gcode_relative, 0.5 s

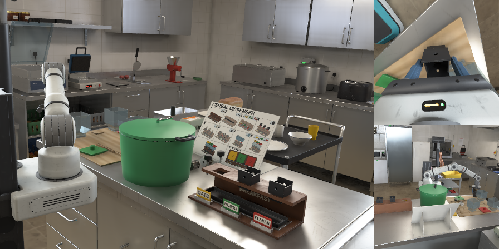R 312 666 58, 20 -8 -98, 36 93 0, 74. Base. Camera -387 -1312 641, 60 76 -25, 79 -61 5

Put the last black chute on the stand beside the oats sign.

G91 G1 X0.5 Y0.5 Z-0.2 A0.0 B0.0 C0.0 S23.4
